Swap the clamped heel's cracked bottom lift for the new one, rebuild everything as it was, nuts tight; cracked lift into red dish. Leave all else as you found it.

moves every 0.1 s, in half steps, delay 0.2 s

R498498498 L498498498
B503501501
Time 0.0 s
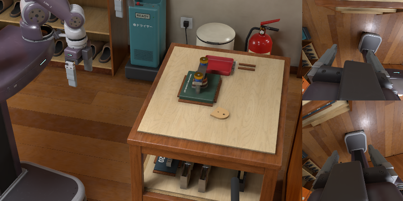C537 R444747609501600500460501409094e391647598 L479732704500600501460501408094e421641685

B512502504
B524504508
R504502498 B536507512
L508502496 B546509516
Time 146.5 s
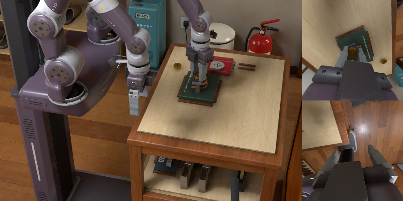C537 R496747569500600500476500403094e447642578 L549767637500600500451500587031e505659654

L499500504500522500507
L500498502500432500500
L498498500500388500500
L498498500500378500500
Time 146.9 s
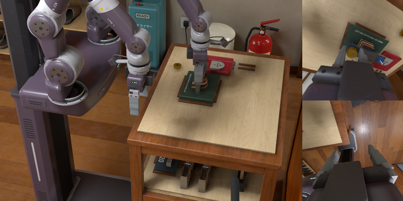C537 R496747569500600500476500403094e447642579 L549767638500600500498500600038e505659654

L498498500500378500500
L498498500500378500500
L498498502502376500500
L498498502502378500500
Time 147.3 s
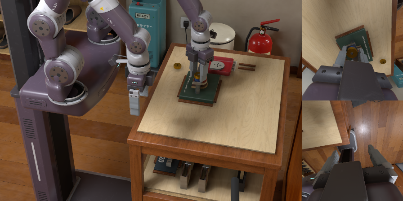C537 R496747569500600500476500403094e447642579 L549767637500600500417500556038e505659655

L498498500500378500500
L498498500500378500500
L498498502500378500500
L498498502500378500500
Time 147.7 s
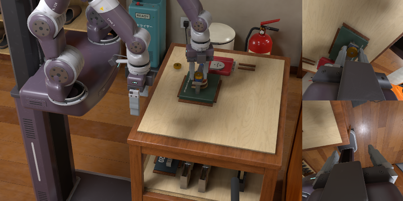C537 R496747569500600500476500403094e447642579 L549767637500600500405500469038e505659654

L498498500500378500500
L498498500500378502500
L498498500500378502500
L500500502500378500500
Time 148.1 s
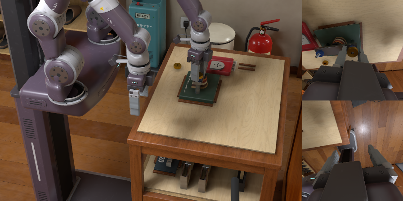C537 R496747569500600500476500403094e447642578 L549767637500600500465500406038e505659654

L500500502502378500500
L498498502500378500500
L498498500500378500500
L498498500500378500500
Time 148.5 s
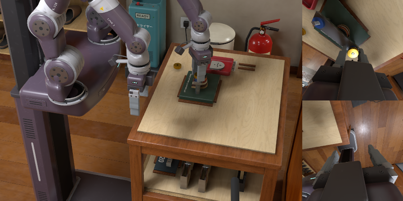C537 R496747569500600500476500403094e447642578 L549767638500600500551500414038e505659654

L498498500500378500500
L498498500500376500500
L498498502502376500500
L498498502502378500500
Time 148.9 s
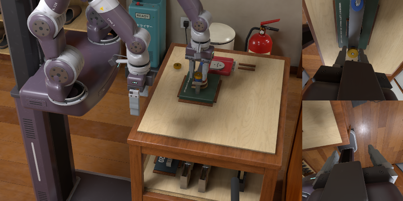C537 R496747569500600500476500403094e447642578 L549767637500600500599500487038e505659654

L498498500500380500500
L498498500500394500483
L498498502500478500500
L498500502500568498500
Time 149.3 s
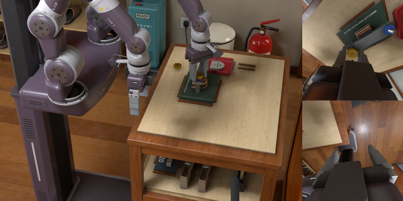C537 R496747569500600500476500403094e447642578 L549767637500600500573500569038e505659654

L498500500500614498500
L498500500500622500500
L498500500500622500500
L496500499498622500500
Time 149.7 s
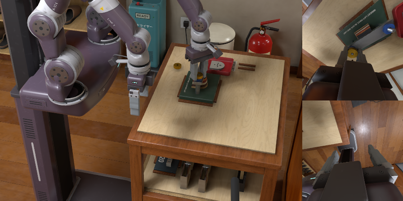C537 R496747569500600500476500403094e447642579 L549767638500600500592500539030e505659654

L496500499498622500500
L496500499498622500500
L494500499498624500500
L494500501498622500500
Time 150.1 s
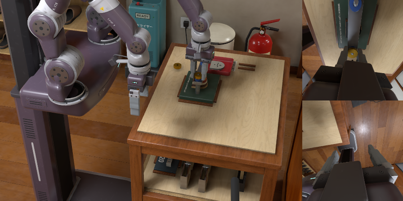C537 R496747569500600500476500403094e447642579 L549767638500600500582500443030e505659654

L494500501498622500500
L494500501500620500500
L494500501500622500500
L493500503500622500500
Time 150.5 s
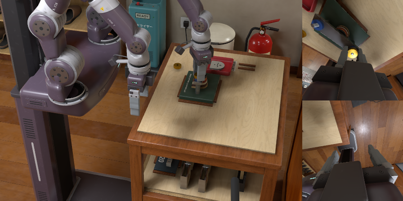C537 R496747569500600500475500403094e447642579 L549767637500600500507500400030e505659654

L493500503500622500500
L493500503500624502500
L493500503500622502500
L495500503500620500500
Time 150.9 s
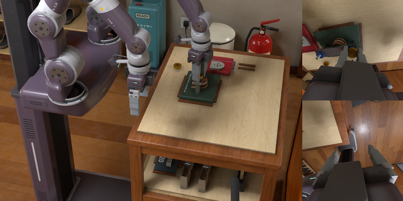C537 R496747569500600500476500403094e447642579 L549767637501600500426501433030e505659654

L495500505500606500500
L495500505500590500500
L495500505500582500500
L497500506500582500500
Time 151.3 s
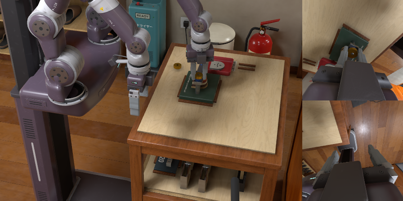C537 R496747569500600500476500403094e447642578 L549767637501600500400501508030e505659654

L497500506500582500500
L498498502500496500500
hold
hold
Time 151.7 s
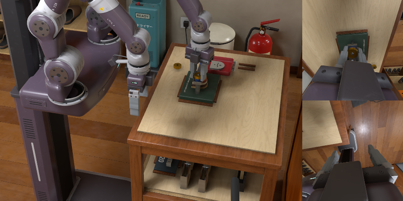C537 R496747569500600500476500403094e447642579 L549767637500600500418501557030e505659654

hold
hold
L498498502500520500500
L498498502500542500500
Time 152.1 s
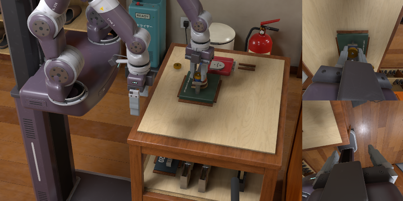C537 R496747569500600500476500403094e447642579 L549767637500600500410501544030e505659654

L498498502500556500500
L498498502500554500500
L498498500500536500500
hold
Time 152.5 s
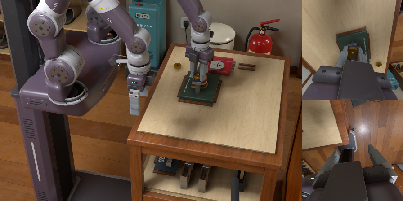C537 R496747569500600500476500403094e447642579 L549767637500600500428500570031e505659654

hold
L498498500500504500515
L498494500
L498480500
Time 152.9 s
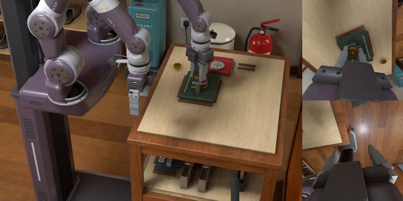C537 R496747569500600500476500403094e447642579 L549767637500600500433500574036e505659654

L497466504500496500500
L493460519500474500500
L486460538500448500500
L479474557500418500500
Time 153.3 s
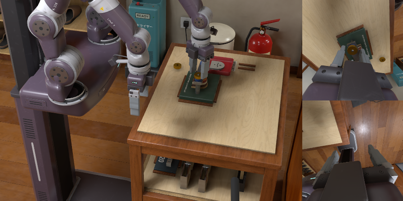C537 R496747569500600500476500403094e447642578 L549762639500600500428500569046e502656656

L474488575500394502500
L473498581502384502500
L472502583502382502500
L471512580502384500500
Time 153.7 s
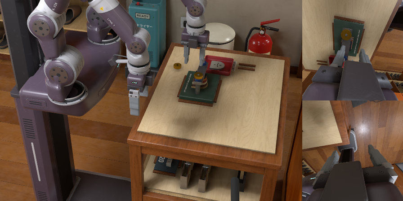C537 R496747569500600500476500403094e447642578 L544758653500600499400500506046e496652664

L471528580502384500500
L470554582502382502500
L472576583502380502500
L472578583502382500500
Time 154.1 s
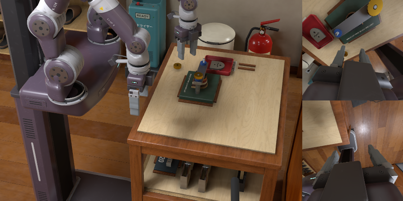C537 R496747569500600500476500403094e447642578 L538764670500600499430499428046e496652671

L473564579504388501500
L475546567504402501500
L480526549502428500500
L487512528502460500500
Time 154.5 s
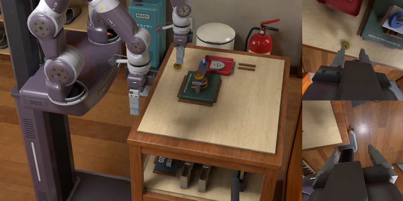C537 R496747569500600500476500403094e447642578 L533778686500600499503499400046e503659680

hold
hold
L500498500500500498500
hold
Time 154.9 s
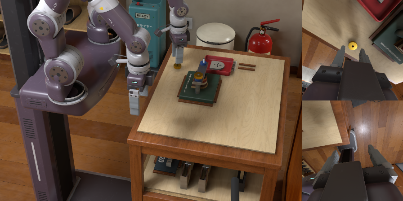C537 R496747569500600500476500403094e447642578 L532780689500600500521500402046e503660682

L498500500500500500500
hold
L500510498
L502522500
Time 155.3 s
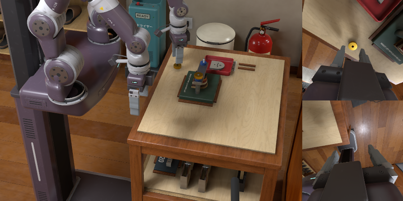C537 R496747569500600500476500403094e447642578 L532780689500600500521500402046e503660682

L500534500
L500540500
L498534500
L498522500
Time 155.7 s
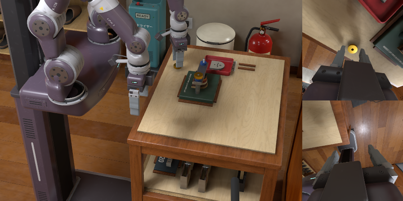C537 R496747569500600500476500403094e447642578 L532787689500600500521500402046e508665683

L498508500
hold
hold
L498498500500502500460
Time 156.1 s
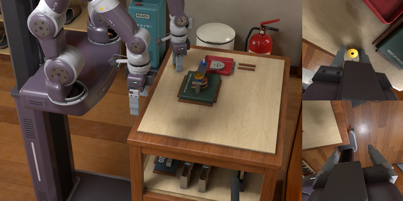C537 R496747569500600500476500403094e447642578 L532790689500600500521500402046e509667684

L498500500500502500460
L498500500500500500460
hold
hold
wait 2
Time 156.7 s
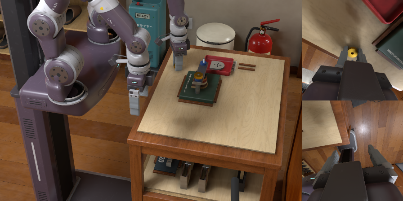C537 R496747569500600500476500403094e447642578 L532790690500600500521500402030e509667684

hold
L501484496500492500500
L505466493500480500500
L517440482500450500500
L527420472500418500500
L532408467500402500500
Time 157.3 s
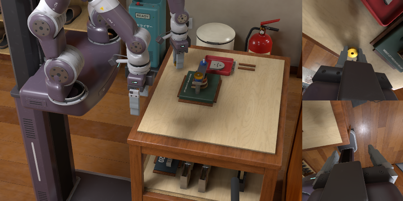C537 R496747569500600500476500403094e447642579 L534783688500600500538500408030e506662682

L532408465500394500500
L534420463500392500500
L534440463498392500500
L534466463498392500500
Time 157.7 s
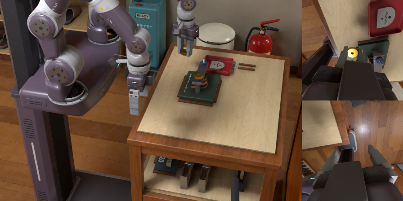C537 R496747569500600500476500403094e447642579 L541765681500600501591500459030e498653676

L534486463500392500500
L534496465500392500500
L534498465500392500500
L534498465500392500500
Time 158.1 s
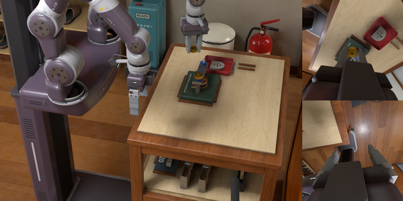C537 R496747569500600500476500403094e447642579 L548761673500600500593500536030e501653672

L532498465500396500500
L525498472500412498500
L518500479500434498500
L508498489500464498500
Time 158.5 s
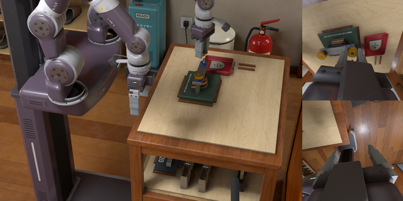C537 R496747569500600500476500403094e447642578 L555761666499600500545500589030e505656669

hold
hold
hold
L498506500
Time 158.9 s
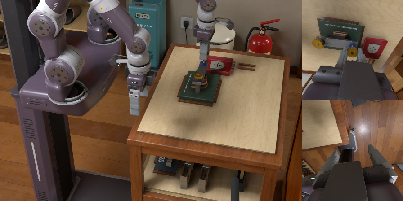C537 R496747569500600500476500403094e447642578 L556761664500600500530500595030e506656668

L498512500
L498512500
L496510499
hold
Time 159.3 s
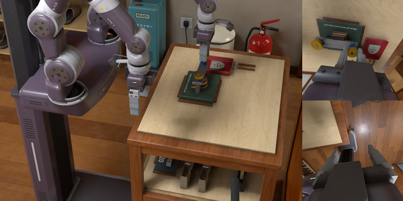C537 R496747569500600500476500403094e447642578 L556763664500600500530500595030e507657668

hold
hold
L500502500
L500506500
L498510502
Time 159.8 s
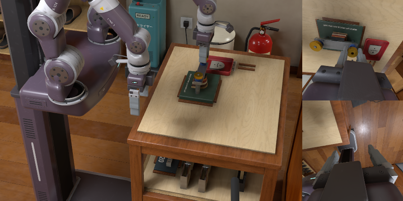C537 R496747569500600500476500403094e447642578 L556764664500600500530500595030e507658668

L498508500500508500500
L498504500500550500500
L498504500498596500500
L498504500498618500500
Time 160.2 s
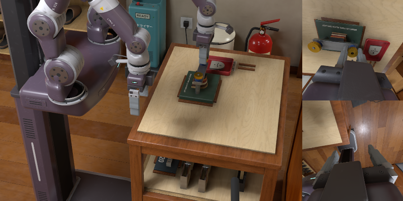C537 R496747569500600500476500403094e447642579 L556766664500600500536500593030e508659668

L498504500500622500500
L498504500500624500500
L498504500498624500500
L498504500498624500500
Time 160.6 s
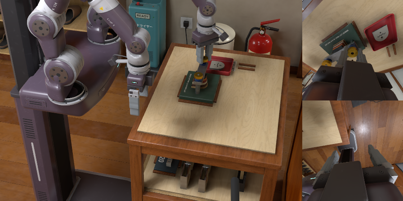C537 R496747569500600500476500403094e447642578 L556766664500600500589500545030e508659668

L498504500500624500500
L498504500500624500500
L498504500500624500500
L498504500500624500500
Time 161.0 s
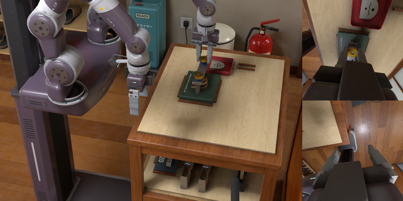C537 R496747569500600500476500403094e447642579 L556766664500600500586500448030e508659668

L498504500498624500500
L498504500498624500500
L498504500500624500500
L498504500500624500500
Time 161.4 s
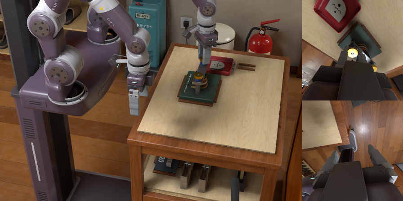C537 R496747569500600500476500403094e447642578 L556766664500600500513500401030e508659668

L498504500498624500500
L498504500498622500500
L498504500498624500500
L498504500498624500500
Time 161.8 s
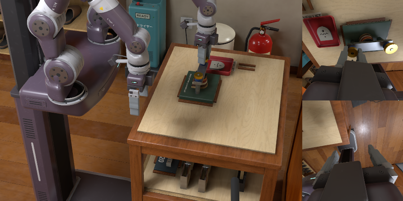C537 R496747569500600500476500403094e447642578 L556766664500600500431500428030e508659668

L498504500498624500500
L498504500500624500500
L498504500500624500500
L498504500498624500500
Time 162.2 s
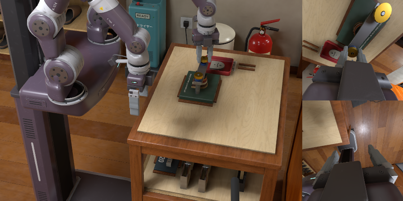C537 R496747569500600500476500403094e447642578 L556766664500600500400500509030e508659668

L498504500498624500500
L498504500498624500500
L498504500500606500510
L498502500500522500508
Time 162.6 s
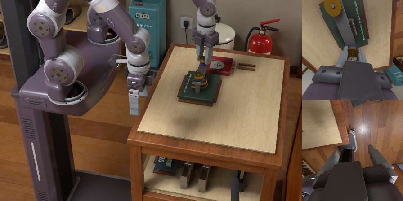C537 R496747569500600500476500403094e447642578 L556766664500600500446500584030e508659668

L498500500500434500500
L498496502500388500500
L498498502500378500500
L498498500500378500500
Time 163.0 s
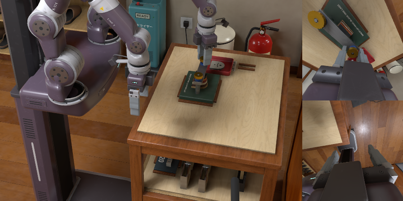C537 R496747569500600500476500403094e447642578 L556767664499600500453499588038e508659668

L498498500502378500500
L498498500502378500500
L498498500500378500500
L496498499500376500500
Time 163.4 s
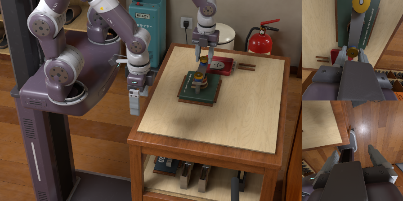C537 R496747569500600500476500403094e447642578 L556766665500600500400500508038e508659668

L498498500502378500500
L498500500502378500500
L498500500500378500500
L498498502500380500500
